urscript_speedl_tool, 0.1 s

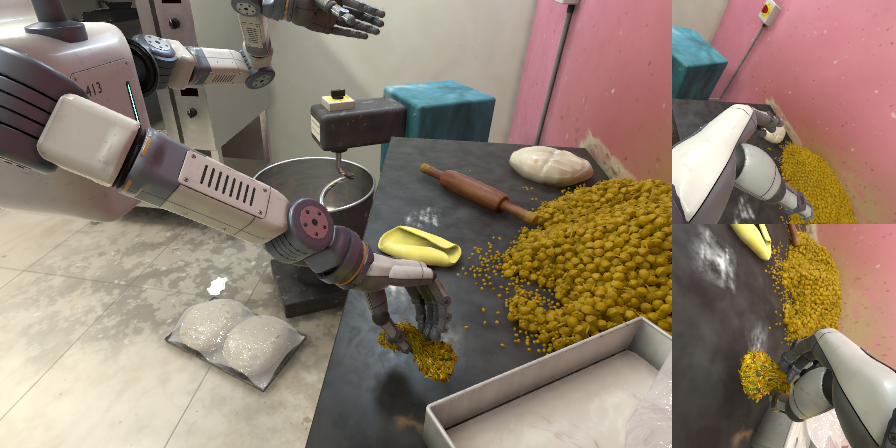R 97 412 384, 36 87 -34, 76 -6 65, 20, tips 15 28 124, 21 68 125, 4 60 126, -12 58 122, -28 60 110. L 53 83 867, 82 26 -52, -52 -5 -85, 96, tips 15 12 123, 21 -106 124, 4 -106 125, -13 -107 122, -28 -104 102. Camera 1285, -1 53 85, 100 1 0

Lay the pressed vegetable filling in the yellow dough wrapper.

speedl(in_tool([0.000, 0.000, 0.000, 0.00, 0.00, 0.00]), a=5) # right
rq_move(212) # right
set_thumb([0.000, 0.000, 0.000]) # right
set_index([0.000, 0.000, 0.000]) # right
set_middle([0.000, 0.000, 0.000]) # right
set_ring([0.000, 0.000, 0.000]) # right
set_little([0.000, 0.000, 0.000]) # right
speedl(in_tool([0.000, 0.000, 0.000, 0.00, 0.00, 0.00]), a=5) # left
rq_move(0) # left
set_thumb([0.000, 0.000, 0.000]) # left
set_index([0.000, 0.000, 0.000]) # left
set_middle([0.000, 0.000, 0.000]) # left
set_ring([0.000, 0.000, 0.000]) # left
set_little([0.000, 0.000, 0.000]) # left
